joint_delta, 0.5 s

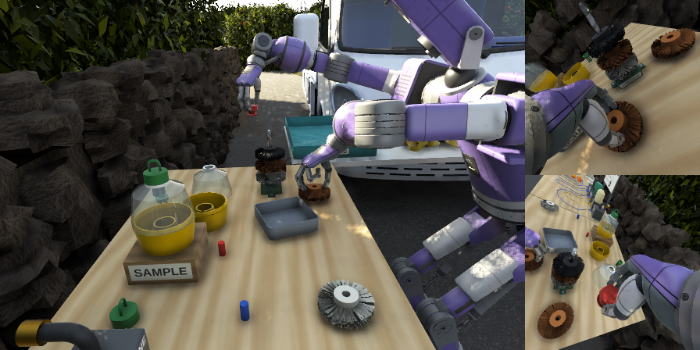R joints -40 136 93 43 117 -85 -50, 646 -324 258, 0 0 -100, 60 80 0, 36, tips 14 19 124, 24 71 125, 5 71 125, -10 43 56. L joints 127 8 -103 111 52 -87 107, 464 -91 44, 0 0 -100, -100 3 0, 51, tips 14 -14 124, 24 -80 126, 6 -80 125, -10 -42 58. Torso joints 311. Base. Camera 651 820 466, -3 -92 -38, -100 5 -5

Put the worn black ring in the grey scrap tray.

R500500500501500500500486t505542483i496476492m500478492r500500500 L520506528505529485484506t501503500i499497500m500497500r500501507 B500500500
